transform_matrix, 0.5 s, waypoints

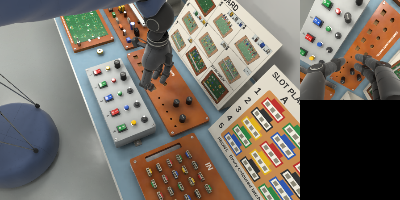R 686 -614 107, -1 2 -100, 91 41 0, 25, tips 0 -24 177, 15 23 178, -15 23 178. Base. Camera 393 -1055 779, 30 47 -83, 85 -52 1
matrix: -0.405 0.914 -0.005 0.686 0.914 0.405 0.016 -0.614 0.016 0.002 -1.000 0.107; gripper: 0.025; thumb: 0.000 -0.024 0.177; index: 0.015 0.023 0.178; middle: -0.015 0.023 0.178
base: 0.000 0.000 0.000

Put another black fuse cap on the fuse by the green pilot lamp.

matrix: -0.797 0.603 -0.001 0.729 0.603 0.797 0.005 -0.686 0.004 0.003 -1.000 0.085; thumb: 0.000 -0.024 0.176
